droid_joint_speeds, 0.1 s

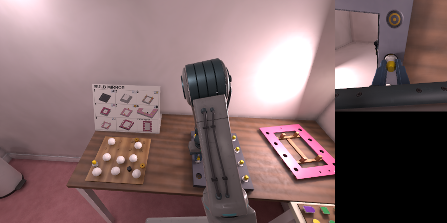R joints -15 38 -21 126 38 21 -43, 456 -22 51, 0 0 -100, -8 100 0, 17. Torso joints 523. Base. Camera 7 148 782, 75 -2 -67, -2 -100 0

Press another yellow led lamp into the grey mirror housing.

[0.12, 0.12, 0.14, -0.03, 0.07, -0.12, -0.07, 1.00, -0.001, 0.000, 0.000, 0.00]
